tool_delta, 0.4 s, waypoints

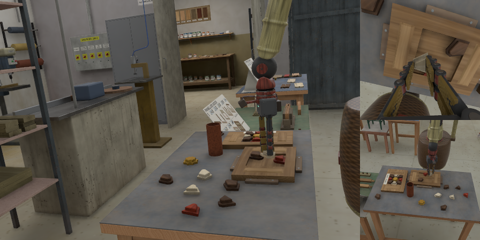R 267 385 1118, 0 100 -1, 4 1 100, 28. Base. Camera 469, -2 22 98, 99 11 0

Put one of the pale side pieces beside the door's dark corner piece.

R488589511498499533494 B500500500
